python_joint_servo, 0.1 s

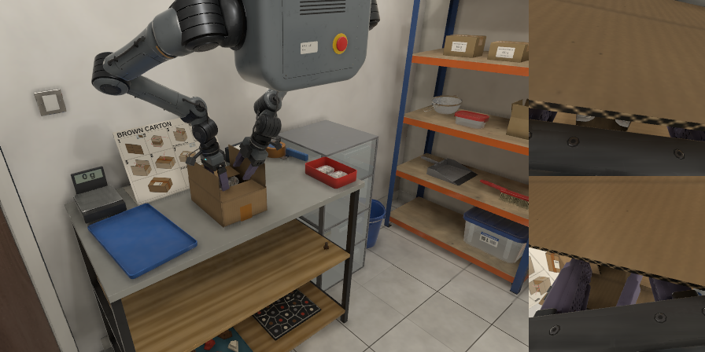R joints 67 11 -127 114 -31 -62 70, 283 36 156, 42 30 -85, -89 -6 -46, 57. L joints 67 32 -116 104 -48 -25 68, 332 114 112, 1 -14 -99, 100 6 0, 94. Torso joints 668. Base. Camera -770 594 714, 76 -47 -44, -54 -84 -3
right.servo_j([1.177, 0.192, -2.215, 1.987, -0.542, -1.088, 1.229])
right.gripper.move(0.057)
left.servo_j([1.175, 0.558, -2.028, 1.815, -0.833, -0.430, 1.184])
left.gripper.move(0.094)
torso.move(0.668)
base.move(0.000, 0.000, 0.000)

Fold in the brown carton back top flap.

right.servo_j([1.271, 0.335, -2.061, 2.011, -0.722, -0.713, 1.292])
left.servo_j([1.171, 0.556, -2.029, 1.808, -0.828, -0.428, 1.180])
